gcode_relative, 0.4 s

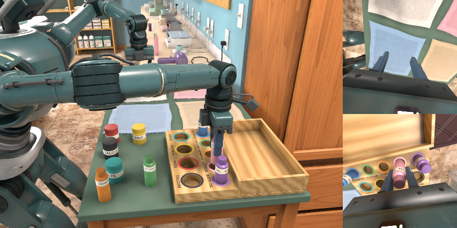R 574 -235 98, 0 0 -100, 0 -100 0, 30. L 379 229 154, 0 0 -100, 100 -1 0, 58. Base. Camera 396 -853 522, 8 89 -45, 99 -11 -2

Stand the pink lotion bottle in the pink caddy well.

T1 G91 G1 X-1.2 Y-0.6 Z-7.4 A0.0 B0.0 C0.0 S25.8
